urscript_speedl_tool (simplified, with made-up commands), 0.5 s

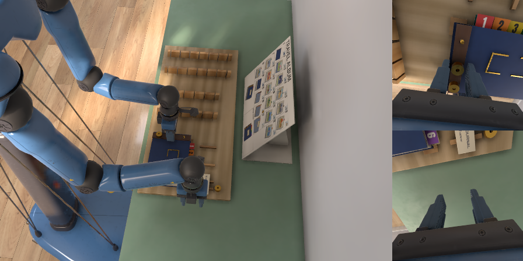R -9 1299 604, 0 100 0, 100 0 -9, 48. L -90 1320 893, 0 100 0, -13 0 -99, 32. Base. Camera 1399, 0 82 57, 100 0 0

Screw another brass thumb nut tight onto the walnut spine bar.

right: speedl(in_tool([0.000, 0.000, 0.000, 0.00, 0.00, 0.00]), a=5)
right: rq_move(125)
left: speedl(in_tool([-0.002, -0.001, 0.001, 0.00, 0.00, -2.17]), a=5)
left: rq_move(169)
set_base([0.000, 0.000, 0.000])
